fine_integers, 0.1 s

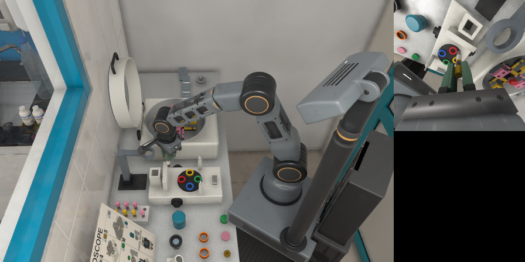R 465 158 238, -1 0 -100, 97 -22 -1, 14. Base. Camera -54 728 1228, 38 -55 -75, -83 -56 0
46473,15828,23751,-24524,-19518,30,1388,0,0,0

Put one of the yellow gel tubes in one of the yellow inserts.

46708,9354,23544,-24740,-19416,87,1070,-7,0,-3
